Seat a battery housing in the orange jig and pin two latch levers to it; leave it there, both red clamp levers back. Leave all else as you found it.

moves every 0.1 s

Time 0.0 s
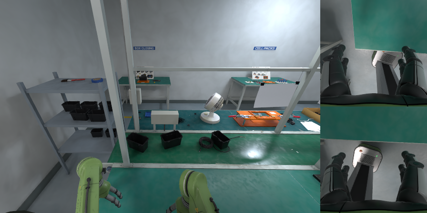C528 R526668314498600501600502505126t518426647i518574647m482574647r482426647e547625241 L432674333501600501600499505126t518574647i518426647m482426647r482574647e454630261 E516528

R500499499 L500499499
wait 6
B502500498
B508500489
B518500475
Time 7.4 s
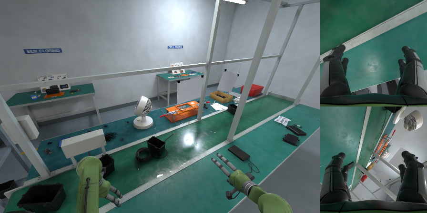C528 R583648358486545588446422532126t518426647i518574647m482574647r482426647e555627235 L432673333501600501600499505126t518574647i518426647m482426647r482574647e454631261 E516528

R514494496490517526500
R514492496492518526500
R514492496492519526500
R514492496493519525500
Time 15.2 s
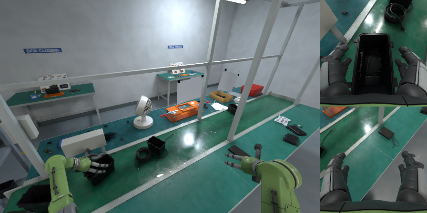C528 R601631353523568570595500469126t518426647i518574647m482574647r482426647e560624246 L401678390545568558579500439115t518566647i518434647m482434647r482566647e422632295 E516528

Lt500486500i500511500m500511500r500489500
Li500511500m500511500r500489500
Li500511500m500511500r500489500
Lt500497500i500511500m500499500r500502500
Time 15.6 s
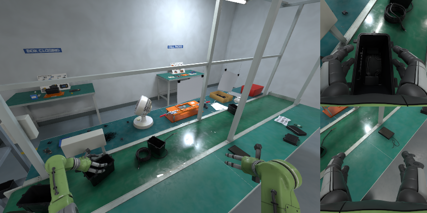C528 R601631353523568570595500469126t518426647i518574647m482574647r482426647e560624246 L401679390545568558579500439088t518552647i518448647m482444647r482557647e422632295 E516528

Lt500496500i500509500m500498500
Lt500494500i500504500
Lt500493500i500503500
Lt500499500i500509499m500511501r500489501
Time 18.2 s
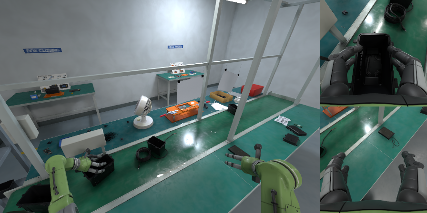C528 R601631353523568570595500469126t518426647i518574647m482574647r482426647e560624246 L401679390545568558579500439063t518541647i518462647m482444646r482556646e422632294 E516528

Lm500524499r500475499
Lm500527498r500473498
Lm500529498r500471498
Lm500532497r500468497
Lm500534497r500466497
Lm500536496r500464496
Lm500538496r500462496
Lm500540495r500460495
Lm500542494r500457494
Lm500544493r500456493
Lm500546493r500454493
Lm500548492r500453492
Lm500549492r500451492
Lm500551492r500449492
Lm500551491r500449491
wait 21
L501496499
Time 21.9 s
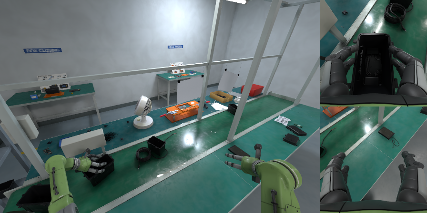C528 R601631353523568570595500469126t518426647i518574647m482574647r482426647e560624246 L401679390545568558579500439069t518543647i518458647m482445646r482555646e422632294 E516528

L502488498
L503479497
L509468494
L517461491
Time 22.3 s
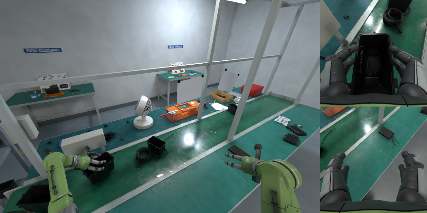C528 R601631353523568570595500469126t518426647i518574647m482574647r482426647e560624246 L403671389544568558579500439069t518543647i518458647m482445646r482555646e424632293 E516528

L529465490500499500500
L541472491
L548482492500499500500
L551488493500498499500
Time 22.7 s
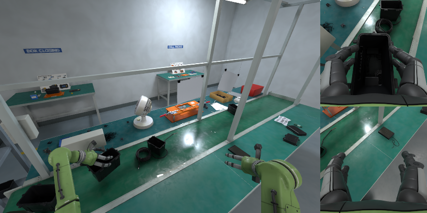C528 R601631353523568570595500469126t518426647i518574647m482574647r482426647e559624246 L418659386542569559581501441069t518543647i518458647m482445646r482555646e434634287 E516528

L552491493500498499500
L552491493
L552491493500499499500
L552491493500498499500
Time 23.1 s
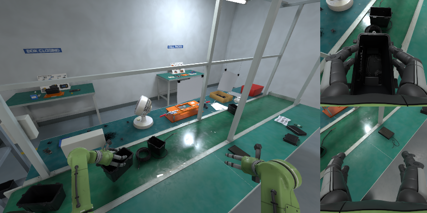C528 R600631353523568570595500469126t518426647i518574647m482574647r482426647e559624246 L440656384541569560583500444069t518543647i518458647m482445646r482555646e445637279 E516528

L551491494501498500500
L551491494501498500500
L550492493500498499500
R500499499 L547492493
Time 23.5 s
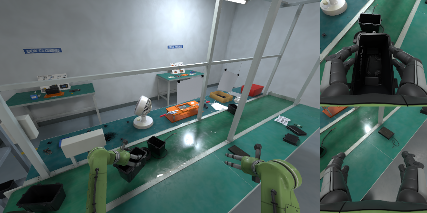C528 R600631353523568570595500469126t518426647i518574647m482574647r482426647e559624246 L462652381538568562585501447069t518543647i518458647m482445646r482555646e452639272 E516528

L538493494500499499500
L526495495
L513497497
L504498498
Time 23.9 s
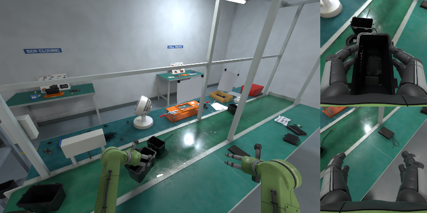C528 R600631353523568570595500469126t518426647i518574647m482574647r482426647e559624246 L474650380538568562585500448069t518543647i518458647m482445646r482555646e455639270 E516528

L500499499
hold
hold
hold
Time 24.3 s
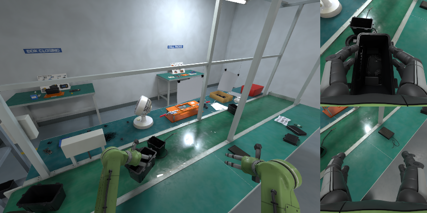C528 R600631353523568570595500469126t518426647i518574647m482574647r482426647e559624246 L475651380538568562585500448069t518543647i518458647m482445646r482555646e455639270 E516528

hold
hold
hold
hold
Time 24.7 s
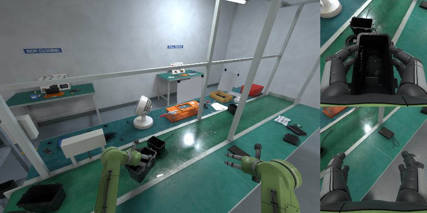C528 R600631353523568570595500469126t518426647i518574647m482574647r482426647e559624246 L475651380538568562585500448069t518543647i518458647m482445646r482555646e455639270 E516528

hold
hold
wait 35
B502498498
B507494495
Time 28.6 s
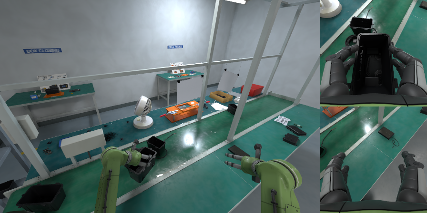C528 R601631353523568570595500469126t518426647i518574647m482574647r482426647e560624246 L475650380538568562585500448069t518543647i518458647m482445646r482555646e455639270 E516528

B514489490
B521484485
B527478480
B532473476
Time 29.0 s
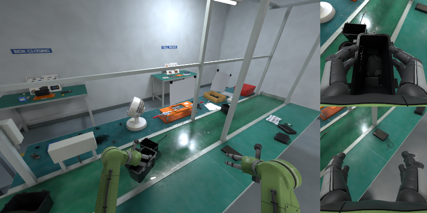C528 R601631354523568570595500469126t518426647i518574647m482574647r482426647e561624247 L475650380539568562585500448069t518543647i518458647m482445646r482555646e456639271 E516528

B537469473
B541466469
B545462466
B549459463
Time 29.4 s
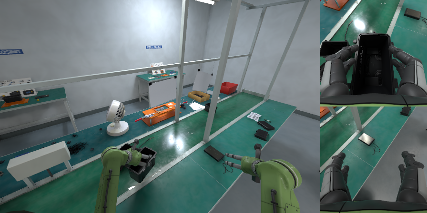C528 R601631354523568570595500469126t518426647i518574647m482574647r482426647e560624247 L475651380538568562585500448069t518543647i518458647m482445646r482555646e456639270 E516528

B551457461
B553455460
B554454460
B554454459
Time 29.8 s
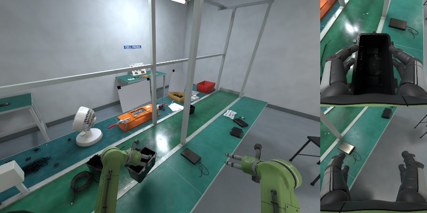C528 R601631353523568570595500469126t518426647i518574647m482574647r482426647e559624246 L475651380538568562585500448069t518543647i518458647m482445646r482555646e455639270 E516528

B553455459
B552456461
B550458463
B547460465
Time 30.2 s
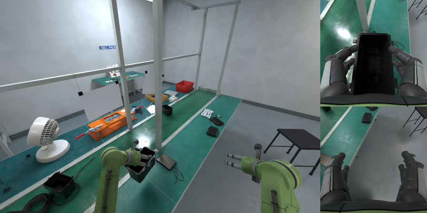C528 R600631353523568570595500469126t518426647i518574647m482574647r482426647e559624246 L474651379538568562585500448069t518543647i518458647m482445646r482555646e454639269 E516528

B543463467
B539467470
B535472474
B529476478
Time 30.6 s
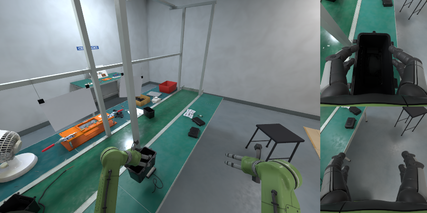C528 R600632353522568570595501469126t518426647i518574647m482574647r482426647e558624245 L474650379538568562585500448069t518543647i518458647m482445646r482555646e454639269 E516528

R497498499500501499500 B523481483
B517486487
B511492492
B505496497
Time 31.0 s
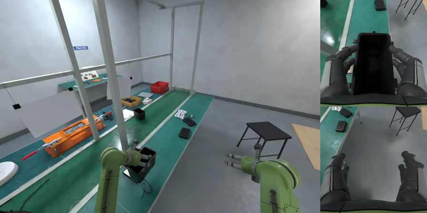C528 R600631353523568569595500468126t518426647i518574647m482574647r482426647e558624245 L474650379538568562585500448069t518543647i518458647m482445646r482555646e454639269 E516528

B503499499
B506499500
B512499499
B517497499
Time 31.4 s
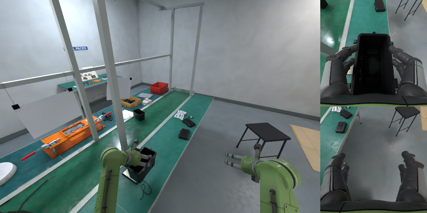C528 R601631354524568570595500468126t518426647i518574647m482574647r482426647e560624248 L475650381538568563585500448069t518543647i518458647m482445646r482555646e456639272 E516528

B522496498
B527495497
B531495497
B535494497
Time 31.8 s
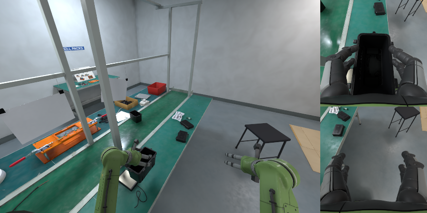C528 R600631354524568569595500468126t518426647i518574647m482574647r482426647e559624247 L475651380538568562585500448069t518543647i518458647m482445646r482555646e455639271 E516528

R500499498 B539494496
B543493496
B546492496
B549492496
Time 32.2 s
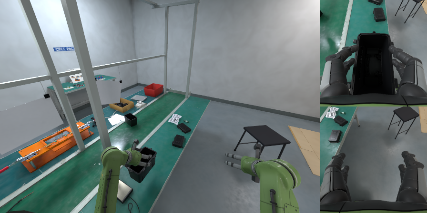C528 R601631354524568569595500468126t518426647i518574647m482574647r482426647e560624247 L475651380538568562585500448069t518543647i518458647m482445646r482555646e455639271 E516528

B552491495
B555491494
B557490494
B559490495
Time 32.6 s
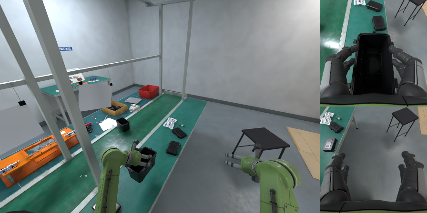C528 R601631353524568569595500468126t518426647i518574647m482574647r482426647e559624247 L475651380538568562585500448069t518543647i518458647m482445646r482555646e455639271 E516528

B560490495
B561490494
B562490494
B562489494
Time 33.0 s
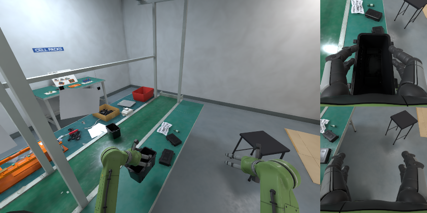C528 R601631353524568569595500468126t518426647i518574647m482574647r482426647e559624246 L475651380538568562585500448069t518543647i518458647m482445646r482555646e455639270 E516528

B561489494
B561490494
R500499498 B560490495
B559490495
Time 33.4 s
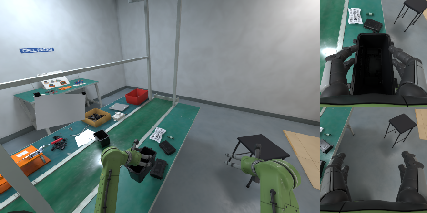C528 R600631353524568569595500468126t518426647i518574647m482574647r482426647e560624249 L475650380538568562585500448069t518543647i518458647m482445646r482555646e456639273 E516528

B557490495
B554491495
B552491495
B549492495
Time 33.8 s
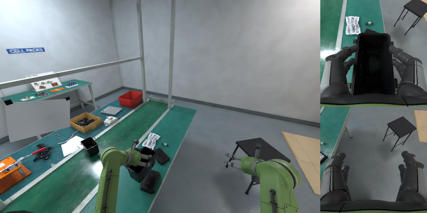C528 R600631353524568569595500468126t518426647i518574647m482574647r482426647e559624246 L475651379538568562585500448069t518543647i518458647m482445646r482555646e455639269 E516528

B546492495
B542493496
B539494497
B534494497
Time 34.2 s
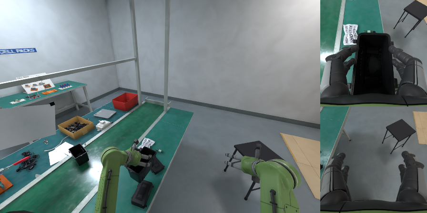C528 R600631353524568569595500468126t518426647i518574647m482574647r482426647e559624246 L474651379538568562585500448069t518543647i518458647m482445646r482555646e454639269 E516528

B530495497
B526496497
B522497498
B516497499
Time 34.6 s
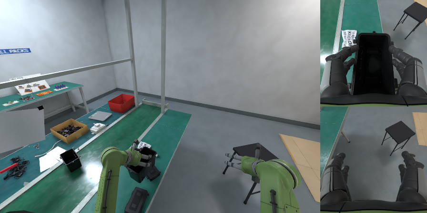C528 R600631353524568569595500468126t518426647i518574647m482574647r482426647e559624246 L474651379538568562585500448069t518543647i518458647m482445646r482555646e454639269 E516528

B511498499
B507499499
hold
B503500500
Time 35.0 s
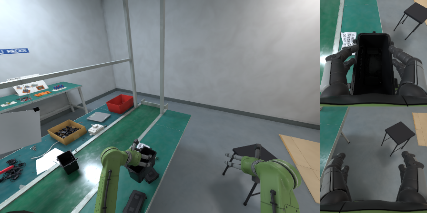C528 R600631353524568569595500468126t518426647i518574647m482574647r482426647e559624246 L474650379538568562585500448069t518543647i518458647m482445646r482555646e454639269 E516528

B507499500
B513499499
B518499498
B523499498
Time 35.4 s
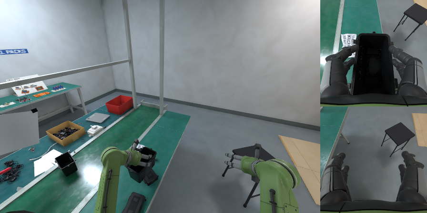C528 R601631354524568570595500468126t518426647i518574647m482574647r482426647e559624248 L475650381538568562585500448069t518543647i518458647m482445646r482555646e455639271 E516528

B527498498
B531498498
B535498497
B539497497
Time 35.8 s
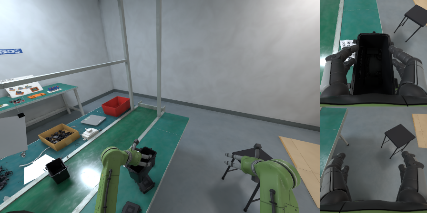C528 R601631354524568569595500468126t518426647i518574647m482574647r482426647e559624247 L475650380538568562585500448069t518543647i518458647m482445646r482555646e455639271 E516528

B543497497
B546497497
B549497496
B552496496
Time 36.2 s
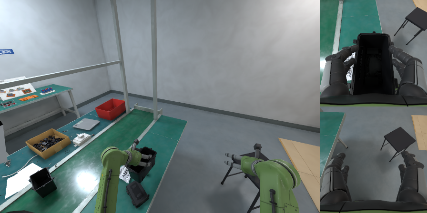C528 R601631354524568569595500468126t518426647i518574647m482574647r482426647e559624247 L475651380538568562585500448069t518543647i518458647m482445646r482555646e455639270 E516528

B555496496
B557496496
B559496495
B560496495
